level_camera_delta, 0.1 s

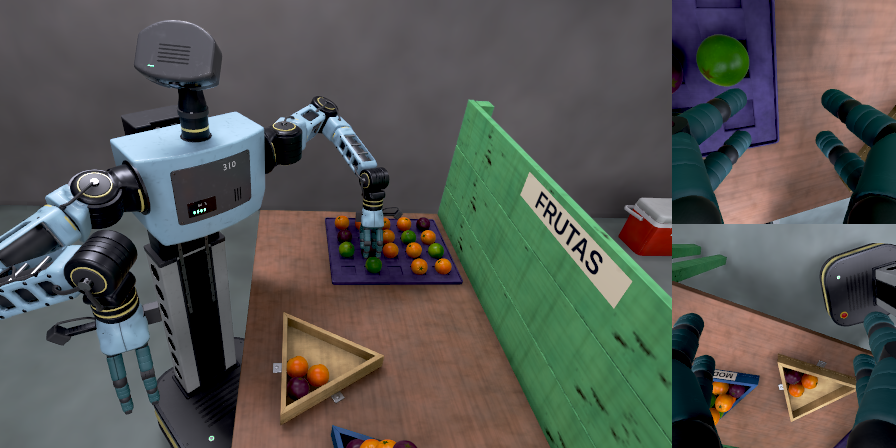R -276 604 412, 0 100 0, -44 0 90, 112, tips 19 -66 131, 19 66 131, -19 66 131, -19 -66 131. L 170 798 991, 5 96 -27, 6 -28 -96, 53, tips 19 34 130, 19 -35 131, -19 -35 131, -19 34 131. Base. Camera 928, 5 58 81, 100 -8 0

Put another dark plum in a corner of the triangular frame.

R500500500500500500500 L512505565503498501501t500500500i500500500m500501500r500500500 B500500500
